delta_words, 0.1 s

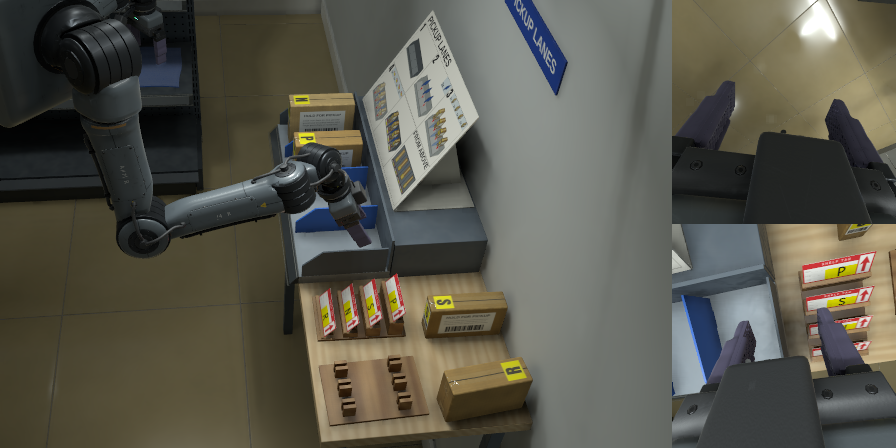R 133 1208 1193, 46 88 6, 12 0 -99, 64. L -417 1243 1852, 0 100 0, 75 0 -66, 94. Base. Camera 1397, 5 71 70, 100 -7 0

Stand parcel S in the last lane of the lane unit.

R right 36 down 4 near 37 tipaway 0 L right 0 B500500500
